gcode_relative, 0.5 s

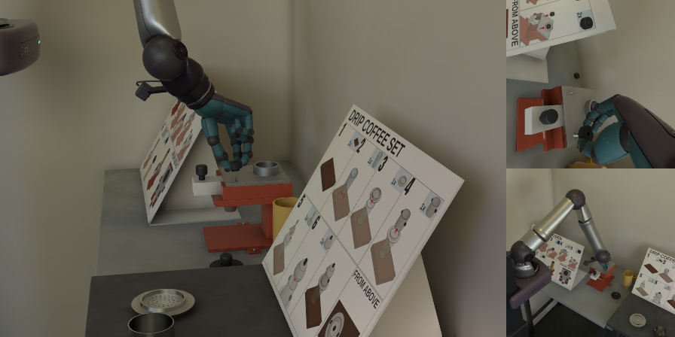R 538 -146 129, 26 -22 -94, 65 76 0, 19, tips 19 29 124, 24 64 125, 5 61 124, -10 43 56, -22 42 51. Base. Camera 475 -1520 509, 7 96 -28, 100 -7 -1

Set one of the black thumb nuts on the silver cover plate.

G91 G1 X0.9 Y-2.1 Z-0.8 A5.6 B9.9 C0.5 S3.7
M100 (thumb) -1.3 -0.5 -0.7
